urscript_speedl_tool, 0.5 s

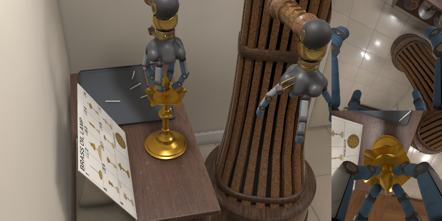R -4 837 1168, 0 100 1, 94 0 -34, 44, tips 0 -32 178, 32 0 179, 0 32 179, -31 0 179. L 403 845 1007, 0 100 0, -99 0 15, 195, tips 0 110 179, 110 0 179, 0 -110 179, -110 0 179. Base. Camera 1134, 0 63 77, 100 0 0

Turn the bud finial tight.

speedl(in_tool([0.000, 0.001, 0.000, 0.00, -0.02, -1.75]), a=5) # right
rq_move(198) # right
set_thumb([0.000, 0.000, 0.000]) # right
set_index([0.000, 0.000, 0.000]) # right
set_middle([0.000, 0.000, 0.000]) # right
set_ring([0.000, 0.000, 0.000]) # right
speedl(in_tool([0.000, 0.000, 0.000, 0.00, 0.00, 0.00]), a=5) # left
rq_move(0) # left
set_thumb([0.000, 0.000, 0.000]) # left
set_index([0.000, 0.000, 0.000]) # left
set_middle([0.000, 0.000, 0.000]) # left
set_ring([0.000, 0.000, 0.000]) # left
set_base([0.000, 0.000, 0.000])
